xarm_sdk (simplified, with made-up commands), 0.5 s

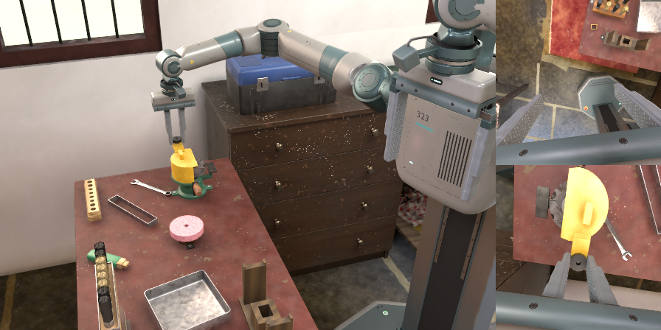R 402 -763 151, 0 0 -100, 94 -34 0, 28. L 501 202 546, 0 0 -100, 0 -100 0, 128. Base. Camera 1123 571 972, -51 -68 -52, -79 61 -1
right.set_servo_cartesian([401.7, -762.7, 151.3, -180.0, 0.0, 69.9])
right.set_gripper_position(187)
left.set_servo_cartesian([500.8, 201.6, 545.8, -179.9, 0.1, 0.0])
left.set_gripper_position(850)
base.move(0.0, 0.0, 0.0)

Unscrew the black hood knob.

right.set_servo_cartesian([401.9, -763.2, 151.9, -180.1, -0.1, 144.8])
right.set_gripper_position(0)
left.set_servo_cartesian([500.9, 201.4, 545.8, -180.0, 0.1, 0.0])
